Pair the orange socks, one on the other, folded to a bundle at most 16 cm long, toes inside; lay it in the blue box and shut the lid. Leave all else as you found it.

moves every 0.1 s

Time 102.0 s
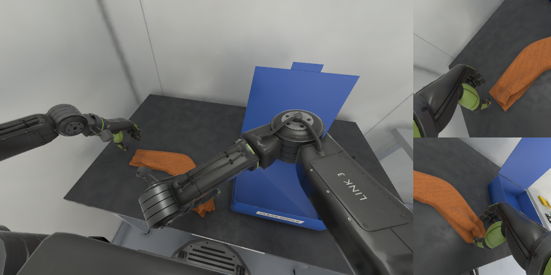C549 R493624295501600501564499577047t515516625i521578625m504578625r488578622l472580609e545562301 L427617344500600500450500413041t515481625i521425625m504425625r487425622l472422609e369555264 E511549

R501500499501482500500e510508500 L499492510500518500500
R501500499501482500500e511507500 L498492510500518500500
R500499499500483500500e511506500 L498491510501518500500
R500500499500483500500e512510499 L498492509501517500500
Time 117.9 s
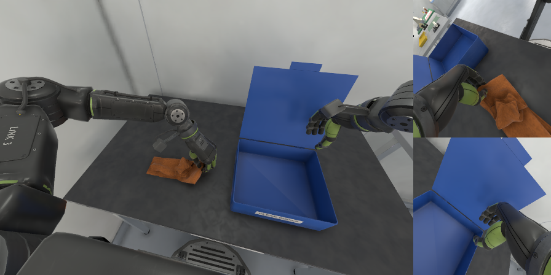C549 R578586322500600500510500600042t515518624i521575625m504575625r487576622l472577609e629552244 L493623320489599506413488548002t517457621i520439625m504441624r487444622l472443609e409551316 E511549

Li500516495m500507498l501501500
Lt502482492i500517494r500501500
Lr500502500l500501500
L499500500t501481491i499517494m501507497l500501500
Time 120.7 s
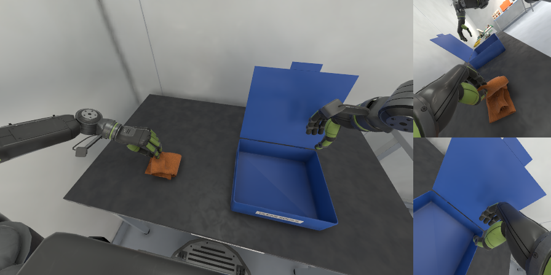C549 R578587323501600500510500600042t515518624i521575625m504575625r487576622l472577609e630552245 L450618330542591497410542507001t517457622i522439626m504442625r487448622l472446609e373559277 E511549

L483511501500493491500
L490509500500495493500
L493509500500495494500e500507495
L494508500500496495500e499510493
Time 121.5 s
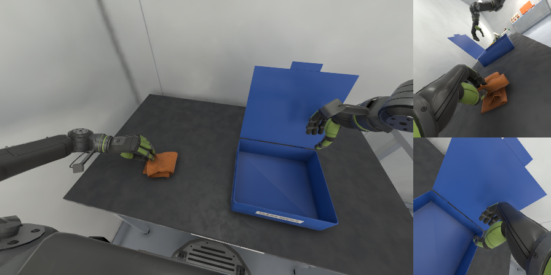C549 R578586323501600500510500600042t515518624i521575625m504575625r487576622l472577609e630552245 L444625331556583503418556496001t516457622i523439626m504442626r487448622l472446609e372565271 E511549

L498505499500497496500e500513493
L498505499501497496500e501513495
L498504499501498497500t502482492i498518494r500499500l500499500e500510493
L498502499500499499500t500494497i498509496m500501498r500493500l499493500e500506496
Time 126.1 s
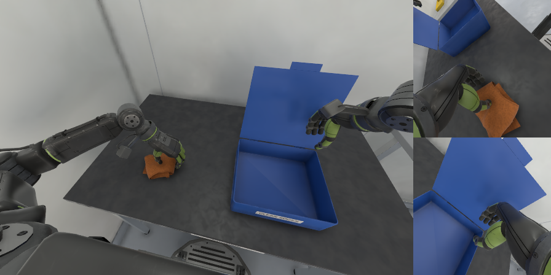C549 R578587323501600500510500600042t515518624i521575625m504575625r487576622l472577609e629552245 L464626326485599501402485510048t515485624i521422625m504422625r488421622l472419610e386582289 E511549

L499517499
L500517499
L500510500
hold
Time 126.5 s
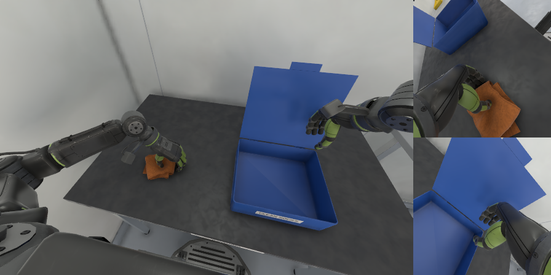C549 R578587323501600500510500599042t515518624i521575625m504575625r487576622l472577609e629552245 L464632326485599502402485510050t515486624i521422625m504422625r488421622l472419610e386584289 E511549

hold
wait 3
Lt499498501
Lt499493500i500505500m500505500r500505500l500504500
L497504499500500501500t500494500
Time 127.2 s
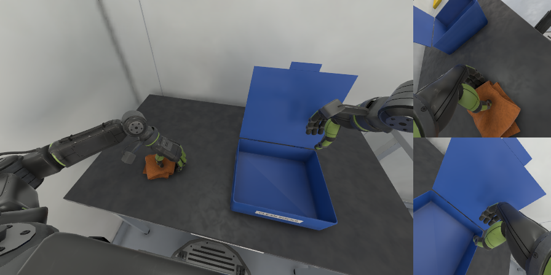C549 R578587323500600500510500600042t515518624i521575625m504575625r487576622l472577609e629552245 L464632326484599502402484510048t515485624i521422625m504422625r488422622l472420610e386584289 E511549

L496504499500500503500t500489500i500505500m500505500r500505500l500509500
L497503500500500504500t500495500i500505500m500505500r500505500l501504500e500497503
L497503500500500504500t500501500i500505500m500505500r500505500l501508500
L496503500500500503500i500505500m500505500r500506500l500504500
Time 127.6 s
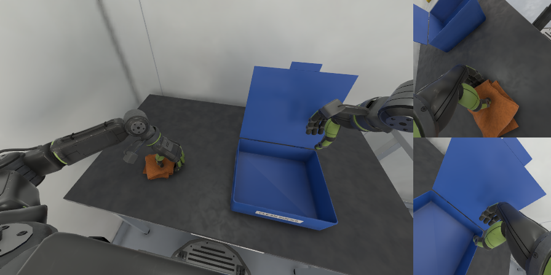C549 R578587323501600500510500599042t515518624i521575625m504575625r487576622l472577609e629552245 L463632326478597503403478509036t515481624i521429625m504429625r488429622l473428610e387582291 E511549

L495503499500500504500i500505500m500505500r500506500l500504500
L495502499500500504500i500505500m500505500r500506500l500505500
L495502500500500504500i500510500m500505500r500506500l500506500
L495502500500500505500i500504500m500505500r500506500l500506499
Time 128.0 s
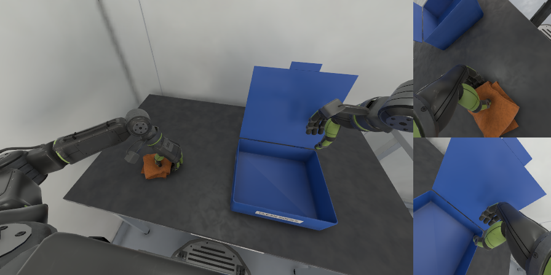C549 R578587323500600500510500600042t515518624i521575625m504575625r487576622l472577609e629552245 L461632326473596503404473509033t515483624i521435625m504435625r488435622l472433610e388583292 E511549

L496501499500500505500i500505500m500506500r500506500l500506499
L496500499500500505500i500503500m500505500
L496500499500500504500t501491499i500503499m500501499r500505500l500505500
L496500500501500504500t501479497i500509497m500503498r500505500l500504500
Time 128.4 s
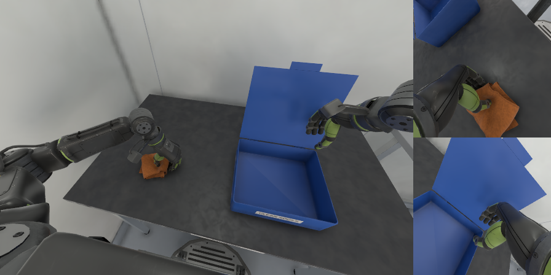C549 R578587323501600500510500600042t515518624i521575625m504575625r487576622l472577609e629552245 L460632326465594503407465509026t515483624i521442625m504441625r488442622l472441609e389583293 E511549

L496499500501500504500t502469493i499513495m501506497l500504500
L498499499500500503500t502471491i499513495m501507497r500503499
Lt503475492i499512496m500507498r500504499l500503500
Li500513496m500506499r500504500l500503500
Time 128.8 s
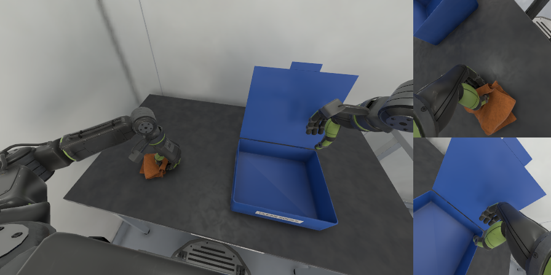C549 R578587323501600500510500599042t515518624i521575625m504575625r487576622l472577609e629552245 L459632327461592504408461509009t515470623i520447624m504445623r488447621l472445609e390583294 E511549

Lt503476492m500507499r500504500l500504500
Lt503474491i499515495m501507498r500504500l500504500
L499499499t502472490i497515494m500508497r500504500l501504500
L499489498i497516494
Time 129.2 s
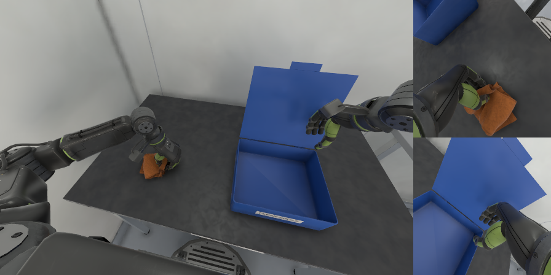C549 R578587323501600500510500599042t515518624i521575625m504575625r487576622l472577609e629552245 L459632327461592504408461509008t516471624i522449625m504448624r487450622l472449609e390583294 E511549

L499475499t503471490m500508498
L499461500t504471489i502517493
L500452499t503470489i501518493m501509497
L500449499i499518492m501509496
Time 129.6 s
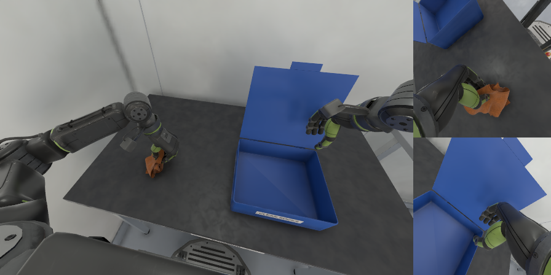C549 R578587323501600500510500600042t515518624i521575625m504575625r487576622l472577609e629552244 L458619326461592504408461509006t516471624i522450626m503449625r487452622l473451609e390578297 E511549

L501449499t502469488m502510496
L501449500t503468488i498518492m502510496
L500449500
L499449499e505474512
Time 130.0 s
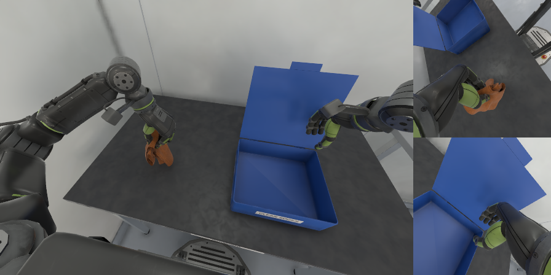C549 R578587323501600500510500600042t515518624i521575625m504575625r487576622l472577609e629552244 L459595326461592504408461509006t516472625i522451625m504451626r487452622l473451609e393571302 E511549

L500453499t503466487m501510495e503467510
L500470499e502477506
Le501492502
hold
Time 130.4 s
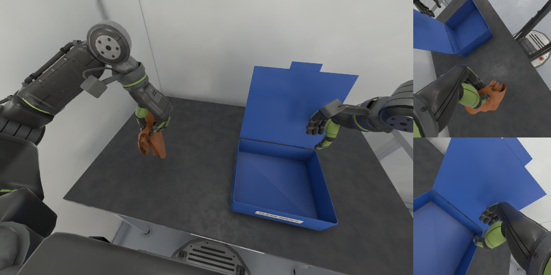C549 R578587323501600500510500600042t515518624i521575625m504575625r487576622l472577609e629552245 L459582326461592504408461509006t516472625i522451625m505451626r487452622l473451609e394561305 E511549

Lm500511495
hold
hold
L499499499t503465487
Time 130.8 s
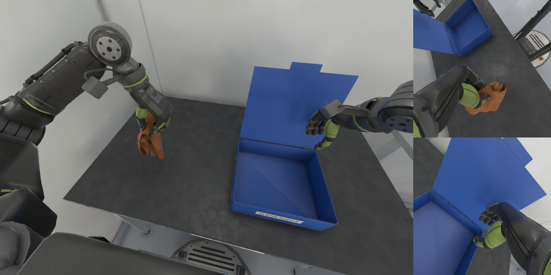C549 R578587322501600500510500600042t515518624i521575625m504575625r487576622l472577609e629552244 L459582326461592504408461509006t516472625i522451625m504451626r487452622l473451609e394561305 E511549

hold
hold
hold
hold
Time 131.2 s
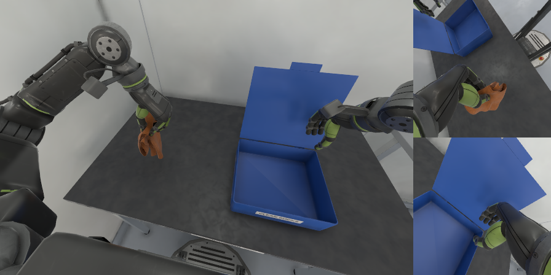C549 R578587322501600500510500600042t515518624i521575625m504575625r487576622l472577609e629552244 L458582326461592504408461509006t516472625i522451625m504451626r487452622l473451609e394562305 E511549

hold
hold
hold
hold
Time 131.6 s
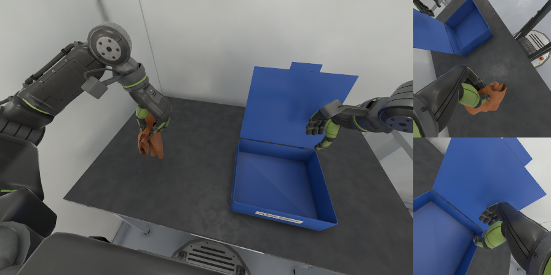C549 R578587322501600500510500599042t515518624i521575625m504575625r487576622l472577609e629552244 L458582326461592504408461509006t516472625i522451625m504451626r487452622l473451609e394562305 E511549

hold
hold
hold
hold
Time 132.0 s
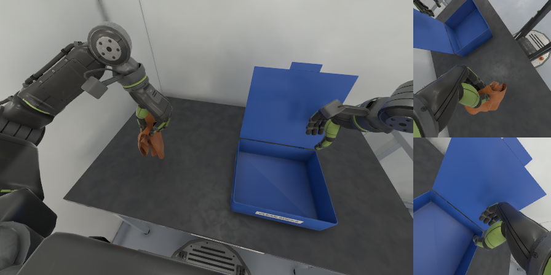C549 R578587322501600500510500600042t515518624i521575625m504575625r487576622l472577609e629552244 L458582326461592504408461509006t516472625i522451625m504451626r487452622l473451609e394562305 E511549

hold
hold
hold
hold
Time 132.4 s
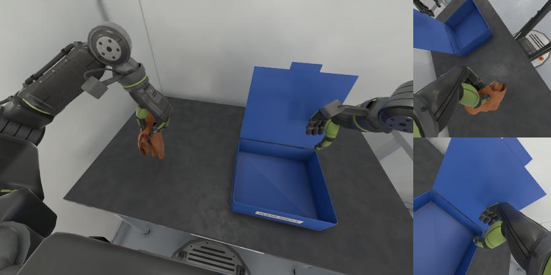C549 R578587322501600500510500600042t515518624i521575625m504575625r487576622l472577609e629552244 L458582326461592504408461509006t516472625i522451625m504451626r487452622l473451609e394562305 E511549

hold
hold
B498499500
B490495500
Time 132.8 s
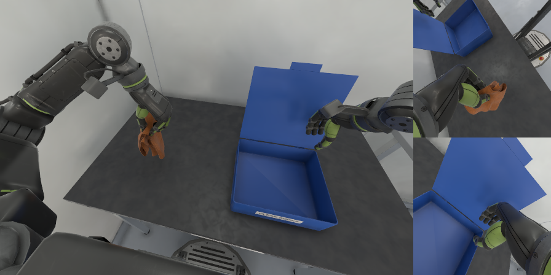C549 R578587322501600500510500600042t515518624i521575625m504575625r487576622l472577609e629552244 L458583326461592504408461509006t516472625i522451625m504451626r487452622l473451609e394561304 E511549

B478488500
B465481500
B455477499
B449474499
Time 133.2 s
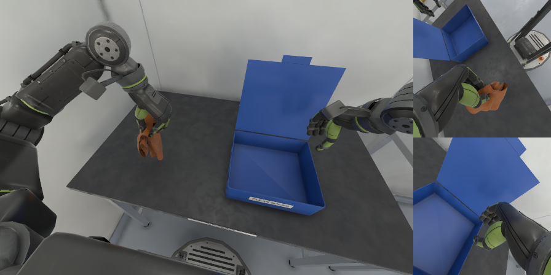C549 R578587321501600500510500599042t515518624i521575625m504575625r487576622l472577609e630552242 L459582325461592504408461509006t516472625i522451625m504451626r487452622l473451609e394561303 E512549

B447472500
B448473500
B453476500
B462480500
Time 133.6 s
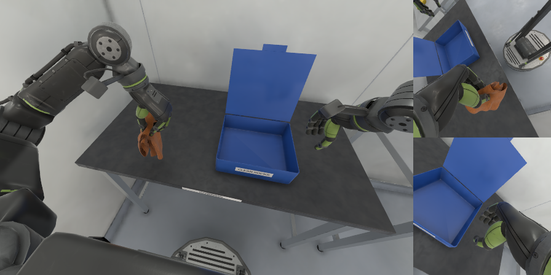C549 R578587323500600500510500600042t515518624i521575625m504575625r487576622l472577609e629552245 L458582327461592504408461509006t516472625i522451625m504451626r487452622l473451609e393562306 E511549

B473485500
B485492499
hold
hold
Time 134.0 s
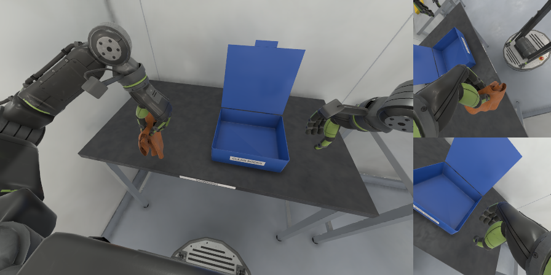C549 R578587323500600501510499600042t515518624i521575625m504575625r487576622l472577609e629552247 L458582327461592504408461509006t516472625i522451625m504451626r487452622l473451609e393562306 E511549

hold
hold
hold
hold
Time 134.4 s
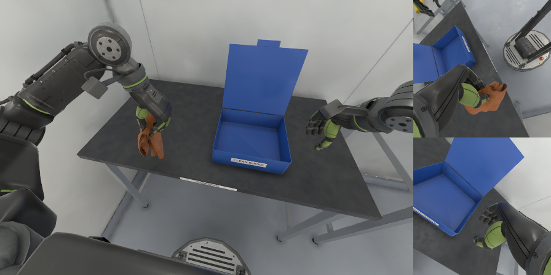C549 R578587322501600500510500600042t515518624i521575625m504575625r487576622l472577609e630552244 L458583326461592504408461509006t516472625i522451625m504451626r487452622l473451609e394561304 E511549

hold
hold
hold
hold
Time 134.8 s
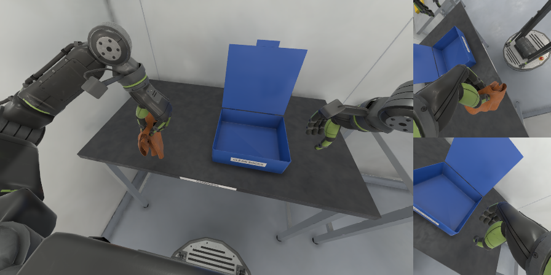C549 R578587323501600500510500599042t515518624i521575625m504575625r487576622l472577609e629552244 L458583326461592504408461509006t516472625i522451625m504451626r487452622l473451609e394562305 E511549

hold
hold
hold
hold
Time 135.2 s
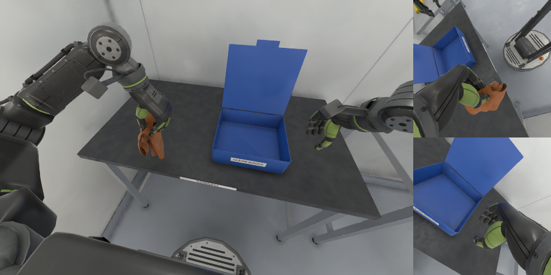C549 R578587322501600500510500600042t515518624i521575625m504575625r487576622l472577609e629552244 L458582326461592504408461509006t516472625i522451625m504451626r487452622l473451609e394562305 E511549

hold
hold
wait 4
L520499508500499499500
L541500517500498497500
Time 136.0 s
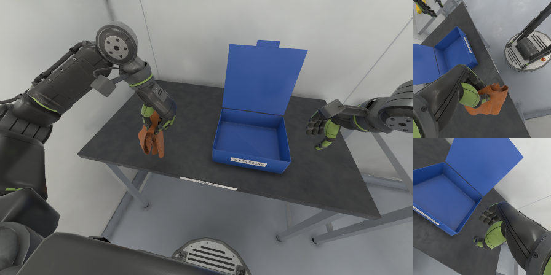C549 R578587323501600500510500600042t515518624i521575625m504575625r487576622l472577609e630552245 L465583329462593503408462508006t516472625i522451625m504451626r487452622l473451609e397562307 E511549

L550500522500498497500
L550500521500498497500t503465486
L549500520501498497500
L548500520501497497500
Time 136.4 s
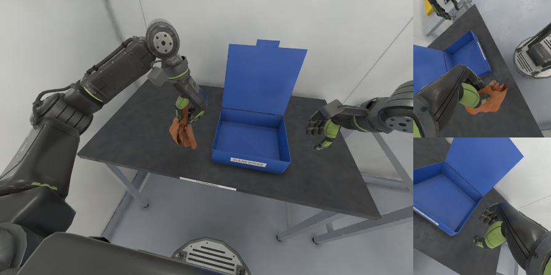C549 R578587322501600500510500600042t515518624i521575625m504575625r487576622l472577609e629552244 L486583338466594502406466505006t516472625i522451625m504451627r487452622l473451609e414562317 E511549

L547500520501497496500
L547500521501498496500
L547500521501498497500
L548500521501498497500
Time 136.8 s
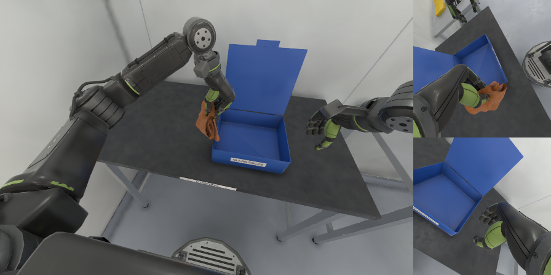C549 R578587322501600500510500599042t515518624i521575625m504575625r487576622l472577609e629552244 L507584347470595500405470502006t516472625i522451625m504451627r487452622l473451609e433561323 E511549

L547502521501498496500
L545507520501498496500e542493502
L536518515501498497500
L525530509
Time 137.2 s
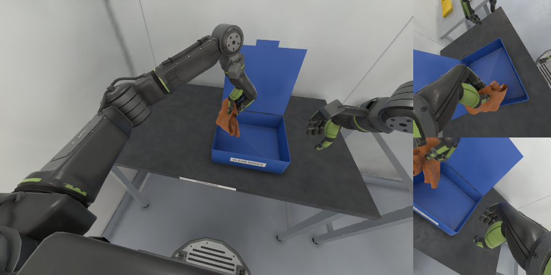C549 R578587322500600500510500599042t515518624i521575625m504575625r487576622l472577609e629552244 L525590354474597499403474499006t516472625i522451625m504451627r487452622l473451609e450559324 E511549

L514539504
L508542502
L508542500501500499500
L511539499
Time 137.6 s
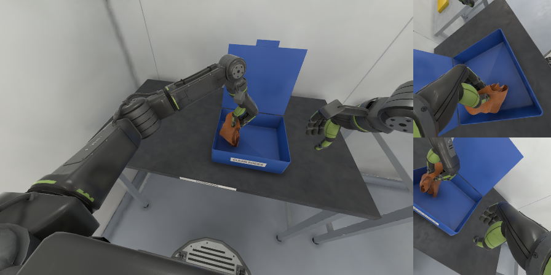C549 R578587322501600500510500600042t515518624i521575625m504575625r487576622l472577609e629552244 L531608355475597500403475499006t516472625i522451625m504451627r487452622l473451609e455568322 E511549

L517534499
L522529499
L524526500
L524525500e527500493
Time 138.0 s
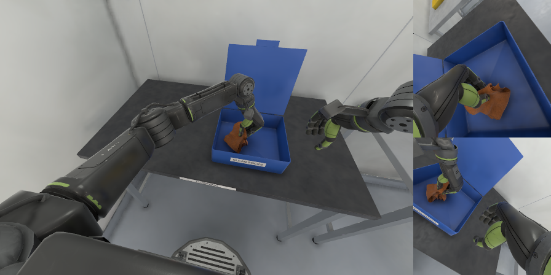C549 R578587322500600500510500599042t515518624i521575625m504575625r487576622l472577609e629552244 L541621356475597499403475499006t516472625i522451625m504451627r487452622l473451609e464574320 E511549

L521522499e525495494
L519519500e525493493
L517517500e526494491
L515514500t503466487m501510494e527496490
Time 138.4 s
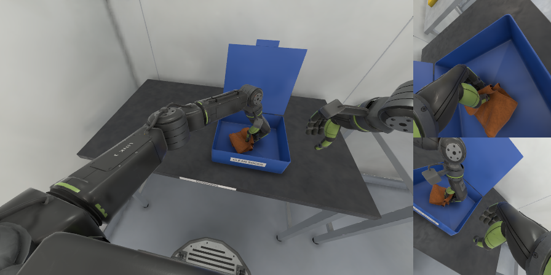C549 R578587322501600500510500600042t515518624i521575625m504575625r487576622l472577609e629552244 L549630356475597499403475499006t516472625i522451625m504451627r487452622l473451609e475571317 E511549

L510507500t501475492i498508496m500502496r499494500l498494501
L506503499t500493497i499491500m500488499r499485501l498483502
L505502499t499506499i500480500m500476501r500477500l499478501
L505501499t500508500i499481500m501482500r500481500l501481499
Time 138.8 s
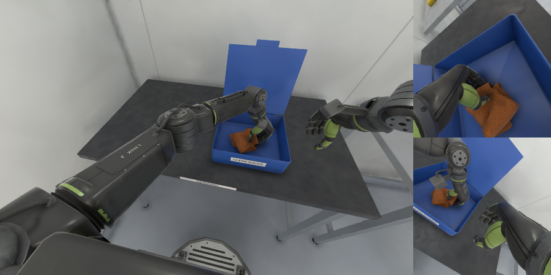C549 R578587323500600500510500599042t515518624i521575625m504575625r487576622l472577609e629552245 L552631356475597499403475499025t515476624i521437626m503434627r487434623l471433611e482570314 E511549

L505500499t500507500i499482499m501487499r501490499
L503499499t500504499i500492499m501496498r501496499l501495499
Li500498500
L499499498t500499499
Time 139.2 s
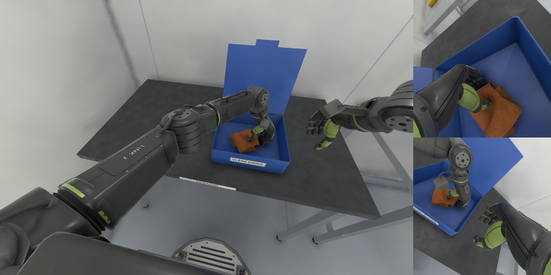C549 R577587322500600500510500600042t515518624i521575625m504575625r487576622l472577609e629552245 L554630356475597499403475499041t515483624i521426625m504427625r488428621l472425609e484569313 E511549

Lt500497500r500499500
Lt500496500i500501500m500500501
hold
Lt500495500
L498499499
Lt500495500
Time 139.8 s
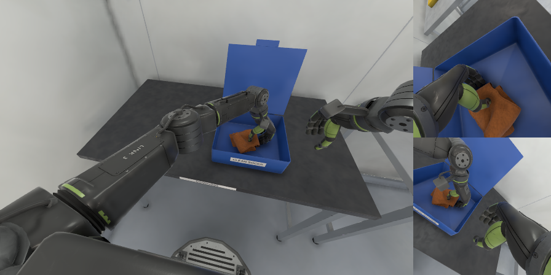C549 R578587322500600500510500600042t515518624i521575625m504575625r487576622l472577609e629552245 L554630356475597499403475499039t515481624i521427625m504427626r488427621l472425609e484569313 E511549

Lt500495500
Lt500495500
hold
Lt500495500
hold
Lt500495499
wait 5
Lt500497500
L499499499t500502500i500496500m500496500r500496500l500495500
L502495499t500507500i500493500m500493500r500492500l500493500
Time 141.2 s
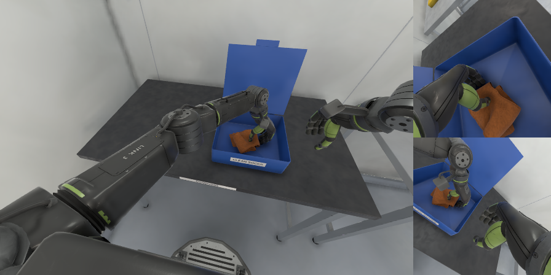C549 R578587322500600500510500600042t515518624i521575625m504575625r487576622l472577609e629552245 L554630356475597499403475499039t515479624i521425626m504425626r488425621l472423609e484569313 E511549

L504491499t500508500i500493500l500493500
L505488498t500508500
L504485499
L502475499t500501500
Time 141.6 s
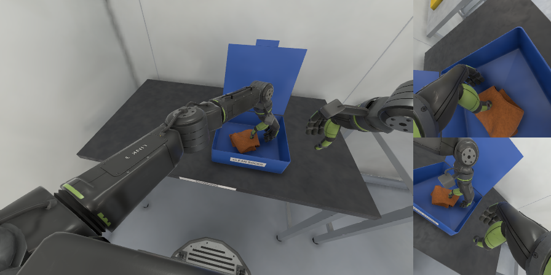C549 R577587322500600500510500599042t515518624i521575625m504575625r487576622l472577609e629552244 L556625356475597499403475499053t515488624i521420625m504420626r488419621l472417609e487566311 E511549

L500464499
L498458499
R498497501 L497456498e495477504
R494486514504501499500 L494456498500499499500e489474508
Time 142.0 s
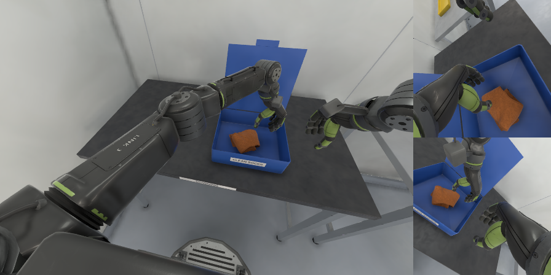C549 R577586323501600501510499599042t515518624i521575625m504575625r487576622l472577609e628552245 L556607356475597500403475499052t515487624i521420625m504420626r488419621l472417609e485558313 E511549

R489473530508502499500 L489458498500498499500
R485467538510503498500 L477466497500497498500
R485467538510503498500 L465473496500495497500
R485467538510503498500 L455481495500494497500
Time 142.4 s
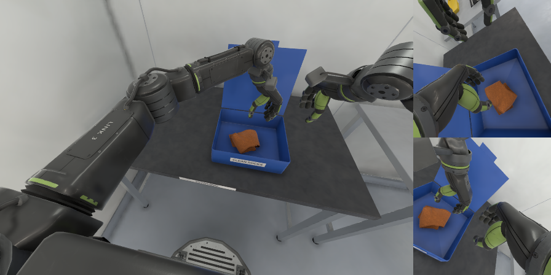C549 R572573340503599515514485598042t515518624i521575625m504575625r487576622l472577609e623548257 L545594355478598499403478493052t515487624i521420625m504420626r488419621l472417609e469552320 E511549

R485466538511502498500 L450489493501493496500
R486466538511502499500 L448496493501493496500
R486467538511503499500e480487526 L447498493500493496500
R486468539510503498500 L448497493500493496500
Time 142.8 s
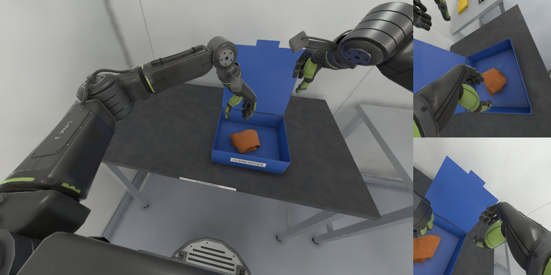C549 R567559358506595529517470594042t515518624i521575625m504575625r487576622l472577609e616543270 L523592353484599499403485482052t515487624i521420625m504420626r488419621l472417609e441554324 E511549

R486469540510503498500 L448497494500493496500
R487472541509502499500 L448498494500493496500
R487476542508502499500 L447497494500493496500
R488480542506501499500 L448496494500493496500e450503480
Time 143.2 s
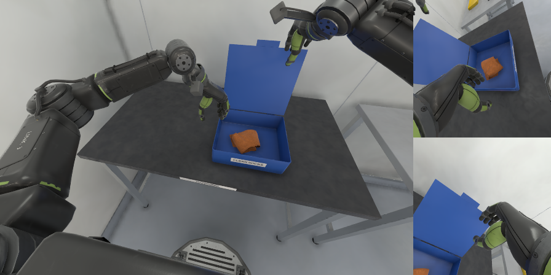C549 R561547377509591540520459589042t515518624i521575625m504575625r487576622l472577609e604539281 L501591351491600499405491471052t515487624i521420625m504420626r488419621l472417609e417557319 E511549

R490485541504501499500 L448497494500492496500e451499476
R492489541503501499500e466492521 L448497494501492497500e453501472
R492492542 L448497493501493497500e456503469
R493493542 L450497494501493496500e460501467
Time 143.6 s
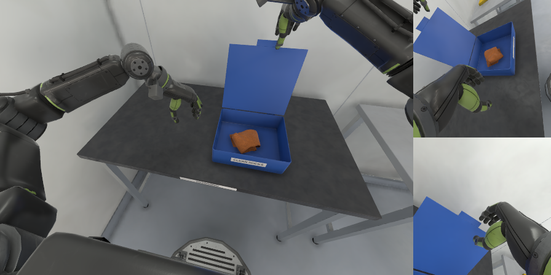C549 R558543393510590542520457588042t515518624i521575625m504575625r487576622l472577609e590535290 L482590349496600500408496462052t515487624i521420625m504420626r488419621l472417609e396557306 E511549

R493495540 L453497495500493496500
R496495528 L466497496500495498500
R499497512 L485498497
hold
